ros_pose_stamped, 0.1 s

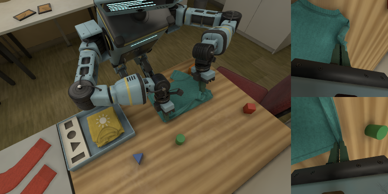R 569 -112 784, 33 -2 -94, 94 -6 34, 5. L 554 125 831, 33 -1 -94, 94 -5 33, 3. Base. Camera 813 -334 1456, -51 25 -83, 52 85 -6
right_pose: {position: {x: 0.5688, y: -0.1122, z: 0.7844}, orientation: {x: 0.719, y: 0.674, z: 0.117, w: 0.123}}
right_gripper: {position: 0.0045}
left_pose: {position: {x: 0.5543, y: 0.1246, z: 0.8310}, orientation: {x: 0.714, y: 0.680, z: 0.116, w: 0.119}}
left_gripper: {position: 0.0026}
base: {forward: 0.0000, left: 0.0000, turn_left: 0.000}

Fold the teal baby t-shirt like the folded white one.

right_pose: {position: {x: 0.5663, y: -0.1118, z: 0.7832}, orientation: {x: 0.715, y: 0.671, z: 0.133, w: 0.143}}
right_gripper: {position: 0.0066}
left_pose: {position: {x: 0.5367, y: 0.1260, z: 0.8238}, orientation: {x: 0.711, y: 0.676, z: 0.136, w: 0.137}}
left_gripper: {position: 0.0053}
base: {forward: 0.0000, left: -0.0001, turn_left: 0.000}
